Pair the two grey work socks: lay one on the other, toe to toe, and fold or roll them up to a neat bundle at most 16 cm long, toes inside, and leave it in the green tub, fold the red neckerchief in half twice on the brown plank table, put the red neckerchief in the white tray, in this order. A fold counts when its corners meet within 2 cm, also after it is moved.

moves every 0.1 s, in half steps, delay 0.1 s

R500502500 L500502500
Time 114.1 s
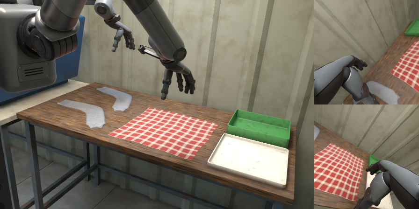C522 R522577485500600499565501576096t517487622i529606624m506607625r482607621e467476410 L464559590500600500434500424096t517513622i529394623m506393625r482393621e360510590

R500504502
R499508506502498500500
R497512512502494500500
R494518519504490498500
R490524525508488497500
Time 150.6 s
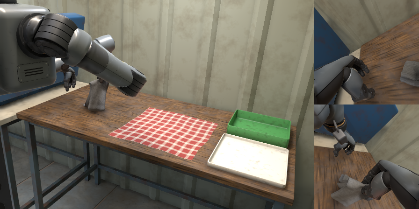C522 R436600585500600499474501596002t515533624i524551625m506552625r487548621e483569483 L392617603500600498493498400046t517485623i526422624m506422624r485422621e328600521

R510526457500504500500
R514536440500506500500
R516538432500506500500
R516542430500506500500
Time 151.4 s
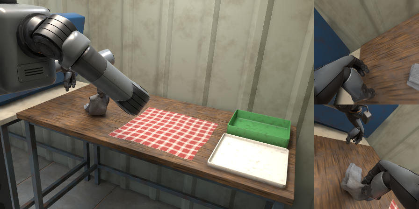C522 R441614563500600499480501598002t515533624i524551625m506552625r487548621e487577459 L392617603500600498493498400046t517485623i526422624m506422624r485422621e328600521

R512552439500506500500e502506432
R512552439500506500500e500502434
R512552441498506500500e496502436
R511548449498506500500e493502444
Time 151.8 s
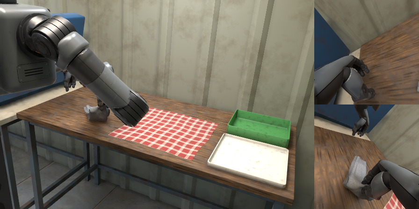C522 R443624549500600500485500599002t514533624i524550625m506552625r487548621e487579444 L392617603500600498493498400046t517485623i526422624m506422624r485422621e328600521

R510544461e492500457
R507538469500502500500e493500465
R508534475500502498500t506533486e493498472
R505520485t505524491i499490496m500496497r500505500e499498484
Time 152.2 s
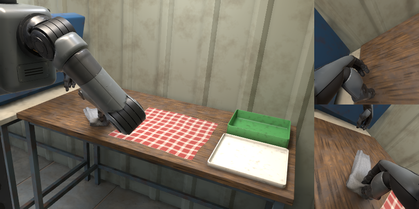C522 R445633539500600499488501599002t514533624i524550625m506552625r487548621e485580434 L392617603500600498493498400046t517485623i526422624m506422624r485422621e328600521

R502508496500502500500t503505498i501507500m500508499r499513501
Rt502491500i502516501m500517501r498520500
Rt502488500i502518499m500515499
Rt501487501i501515499m500511500r499510499
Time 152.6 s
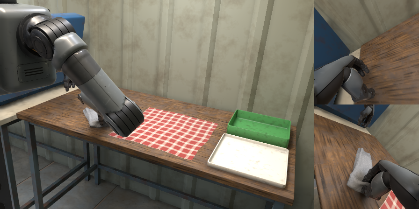C522 R446635537500600499489501599009t516534623i524557625m506561625r486560622e484580431 L392617603500600498493498400046t517485623i526422624m506422624r485422621e328600521

Rt500495500i501507499m500504499
Rt500499500i500502500m500501500
Rt500501500
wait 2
R499478506t500497500i500503500m500503500r500504500
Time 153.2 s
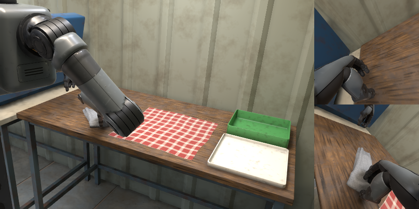C522 R446635538500600499489501599031t517523624i526570624m506570624r485570621e484580432 L392617603500600498493498400046t517485623i526422624m506422624r485422621e328600521

R497452512500498500500t500491500i501508500m500509500r499509500
R492434525500496500500t500488500i501511500m500512500r499512500
R488430539500490500500
R474442561500472500500m500504500
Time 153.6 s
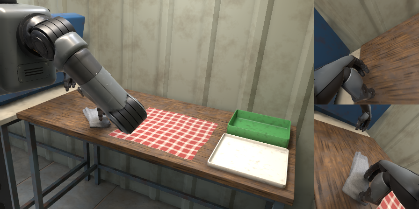C522 R445626540500600499488501599046t517516624i526578624m506578624r485578621e486578435 L392617603500600498493498400046t517485623i526422624m506422624r485422621e328600521

R463464576498458500500
R468500565498464500500
R480532542500478502500
R492550517502490502500
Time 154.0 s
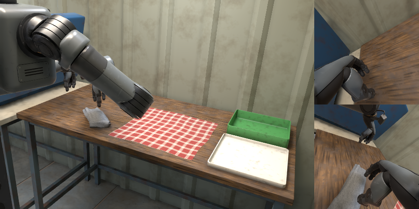C522 R439618554501600499465502594054t517511624i527582624m506582624r484583621e490575453 L392617603500600498493498400046t517485623i526422624m506422624r485422621e328599521

R500546504502496500500
R502532498
R502514500
R500504502
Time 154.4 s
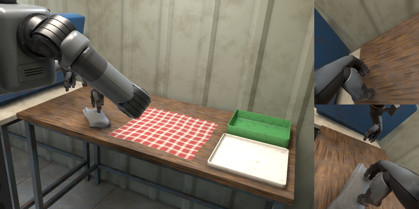C522 R437626556501600499460501592055t517511624i527582624m506582624r484583621e488577455 L392617603500600498493498400046t517485623i526422624m506422624r485422621e328599521

hold
hold
hold
hold
R502502498
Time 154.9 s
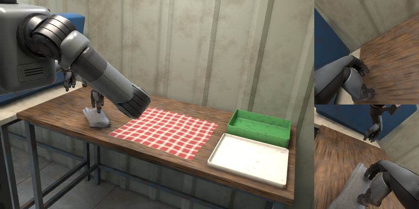C522 R437627557501600499460501592055t517511624i527582624m506582624r484583621e488577455 L392617603500600498493498400046t517485623i526422624m506422624r485422621e328600521

hold
hold
hold
R498510502
R496524502500498500500
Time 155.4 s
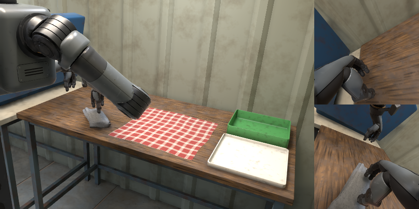C522 R437627556501600499460501592055t517511624i527582624m506582624r484583621e488577455 L392617603500600498493498400046t517485623i526422624m506422624r485422621e328600521

R492534503500496500500
R492534503500496500500
R494532501500496500500
R498528500500496500500
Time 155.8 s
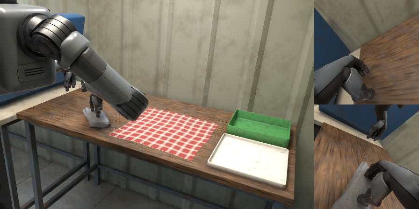C522 R436633557501600499458501591055t517511624i527582624m506582624r484583621e486579456 L392617603500600498493498400046t517485623i526422624m506422624r485422621e328600521

R500522500500496502500
R500518500
R500514500
R500514500
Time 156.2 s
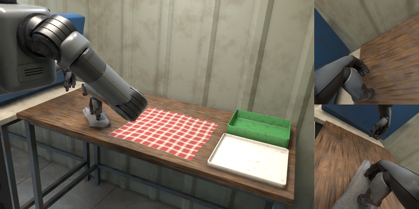C522 R436636557500600499456501590055t517511624i527582624m506582624r484583621e486579456 L392617603500600498493498400046t517485623i526422624m506422624r485422621e328599521

Ri500501501
Ri500502501m500501501
R502512498
Rt500502500m500502501
R502514498t500506500i500496500m500495500r500495500
hold
Ri500495500r500495500
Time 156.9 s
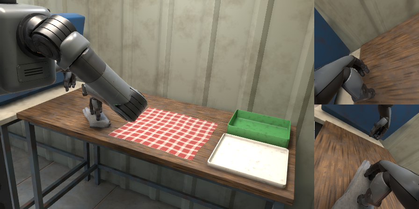C522 R436636557500600500456500590054t517511624i527581625m506581624r484582621e485580456 L392617603500600498493498400046t517485623i526422624m506422624r485422621e328599521

Rt500505500i499494500m500495500r500495500
Rm500495500r500495500
Rt500505500i499494499m500495500r500495500
Ri499493499m500496500r500495500
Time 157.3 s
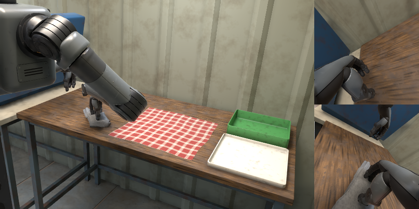C522 R435636557500600500456500590046t516513624i526576625m506575624r485575621e485580456 L392617603500600498493498400046t517485623i526422624m506422624r485422621e328599521

R504512498t501505500m500496501r500495500
Rt501506500m500496500r500495500
Ri500496500m500496500r500495500
R502514498t500506500i500496500m500495500r500495500
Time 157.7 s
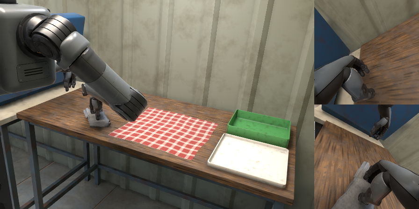C522 R435636557500600500456500590038t517516624i526570624m506570624r485569621e486579456 L392617603500600498493498400046t517485623i526422624m506422624r485422621e328600521

Rt500506499i500496500r500495500
Rt500507499i500496500m500496500r500495500
Rt501507500i500496500m500496500r500495500
Ri500496500m500496500r500495500
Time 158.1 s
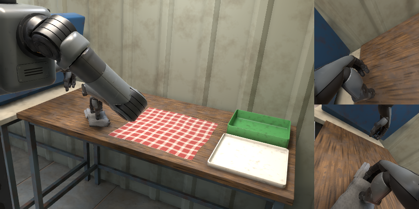C522 R435637557500600500456500590030t516520623i525567625m506566624r486563621e485580456 L392617603500600498493498400046t517485623i526422624m506422624r485422621e328599521

Rt500506500i500495500m500496500r500495500
Rt500507500i500495500m500496500r500495500
Rt500508500i500495500m500496501r500495500
Rt501508500i499494500m500496501r500495500
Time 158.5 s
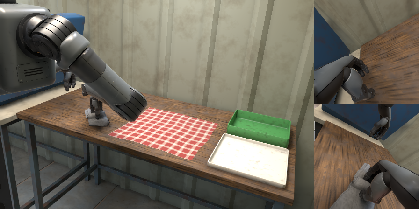C522 R435636557500600500456500590022t516523624i525562625m506561624r487557621e485580456 L392617603500600498493498400046t517485623i526422624m506422624r485422621e328599521

Rt501503499i499494499m500495500r500494500
R504514498i499493499m500494499r501494500
Ri499493499m500494499
R504512496m500495500r500497499
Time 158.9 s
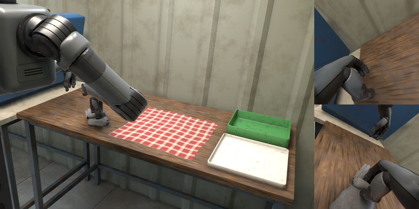C522 R435636557500600500456500590016t516524624i524557625m506556625r487551622e485579456 L392617603500600498493498400046t517485623i526422624m506422624r485422621e328600521

R504512496i499494500m500495500
Ri499494499m500495500
R502514498t501504500i499494499
Rt502517497i499491497m500496498
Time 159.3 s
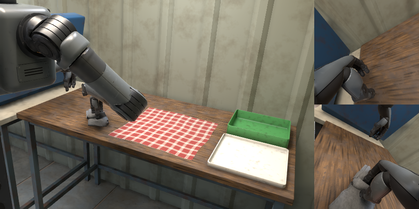C522 R435636557500600500456500590013t516523624i524553626m506552625r487548621e486579456 L392617603500600498493498400046t517485623i526422624m506422624r485422621e328600521

R504514496t503530492i499486494m500493496
R504514496t504538486i498481491m500490494
Rt505537486
Ri498481491m500489495
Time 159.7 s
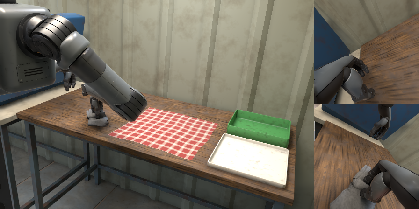C522 R435636557500600500456500590008t515526624i524550625m506551625r487548621e485579456 L392617603500600498493498400046t517485623i526422624m506422624r485422621e328599521

Ri498480491
Rt505537486
Ri498480490m500488494
Rt505538486
R504502498
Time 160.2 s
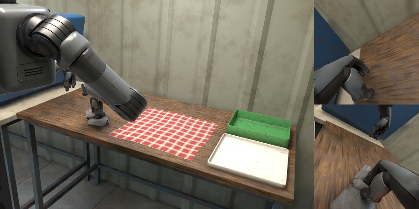C522 R435636557500600500456500590007t515526624i524550625m506550625r487548621e485580456 L392617603500600498493498400046t517485623i526422624m506422624r485422621e328600521

R502480498
R502454500500500500500i498479490
R500430500
R500418500
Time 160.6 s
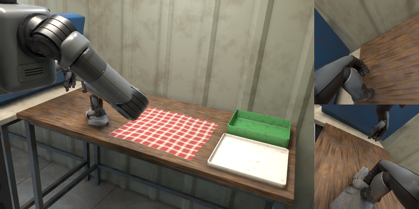C522 R436631557500600499456501590007t515527624i524551625m506551626r487549621e487578456 L392617603500600498493498400046t517485623i526422624m506422624r485422621e328600521

R500418500
R502418502
R500420500498500498500
R500430500
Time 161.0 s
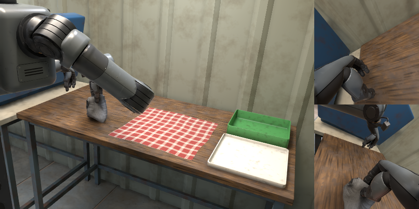C522 R436613557500600500456500590007t515527624i524550625m506551626r487549621e491573458 L392617603500600498493498400046t517485623i526422624m506422624r485422621e328600521

R500446500
R500468500
R502488500
hold
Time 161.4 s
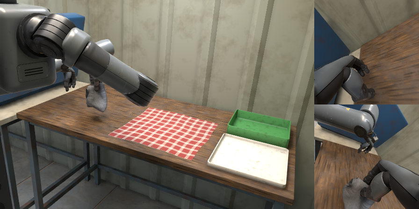C522 R435601557501600499456502590007t515527624i524550625m506551626r487549621e494568461 L392617603500600498493498400046t517485623i526422624m506422624r485422621e328600521

hold
hold
hold
hold
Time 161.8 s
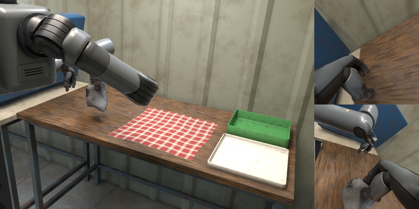C522 R436600557501600499456502590007t515527624i524550625m506551626r487549621e494568461 L392617603500600498493498400046t517485623i526422624m506422624r485422621e328600521

hold
R500502500
hold
hold
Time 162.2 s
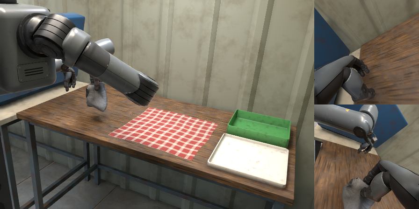C522 R436600557501600499456502590007t515527624i524550625m506551626r487549621e494568461 L392617603500600498493498400046t517485623i526422624m506422624r485422621e328600521

hold
hold
hold
hold
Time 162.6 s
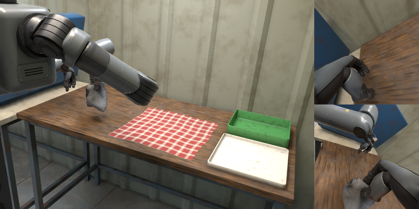C522 R436600557501600499456502590007t515527624i524550625m506551626r487549621e494568461 L392617603500600498493498400046t517485623i526422624m506422624r485422621e328600521

hold
hold
hold
hold
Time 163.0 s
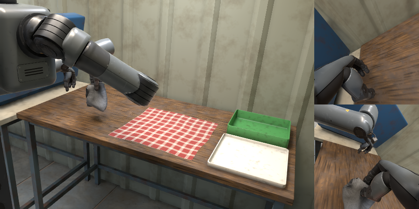C522 R435600557501600499456502590007t515527624i524550625m506551626r487549621e494568461 L392617603500600498493498400046t517485623i526422624m506422624r485422621e328600521

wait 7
B500500497
B500500491
B500500482
B500500474
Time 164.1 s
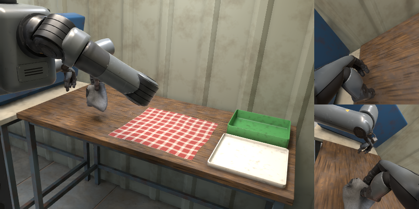C522 R436600556501600499457502590007t515527624i524550625m506551626r487549621e494568460 L393617603500600498492498400046t517485623i526422624m506422624r485422621e328600522

L504502500 B500500466
B500500459
R502504500 B500500452
B500500447
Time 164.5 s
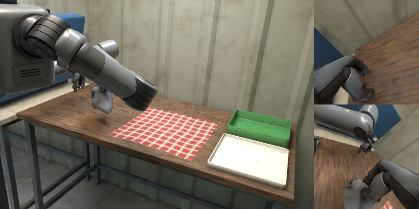C522 R445600550501600499465502594007t515527624i524550625m506551626r487549621e493568449 L406617601500600498482498402046t517485623i526422624m506422624r485422621e334600526

R502502500 L502502500 B500500441
B500500435
L502502498 B500500430
R502502498 B500500425
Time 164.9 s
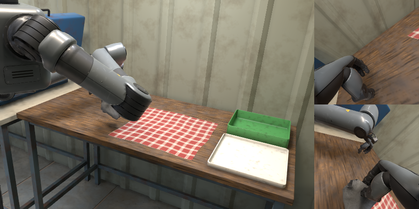C522 R458600538501600498482502598007t514527624i524550625m506551626r487549621e488568430 L429617594499600498466498406046t517485623i526422624m506422624r485422621e345600533

B500500421
L502502498 B500500419
L502502498 B500500417
B500500416
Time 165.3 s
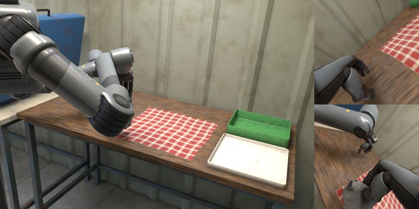C522 R472601518500600498505502600007t513527624i524550625m506551626r487550621e476568406 L457617579499600498445498416046t517485623i526422624m506422624r485422621e361600539

B500500415
B500500415
Rt508538485 B500500416
B500500418
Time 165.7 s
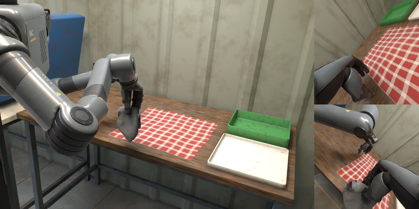C522 R482600493500600498530502595007t512527624i524549625m506551626r487550622e458568383 L482617556499600499426498433046t517485623i526422624m506422624r485422621e380600541

B500500420
B500500424
B500500428
B500500433
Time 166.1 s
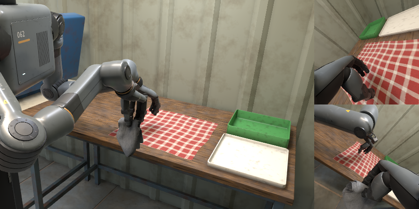C522 R485600468499600498552502586007t511527624i524549624m506551626r487550622e436568367 L501617529498600499412498452046t517485623i526422624m506422624r485422621e397600539

B500500438
B500500444
B500500451
L500502502 B500500458
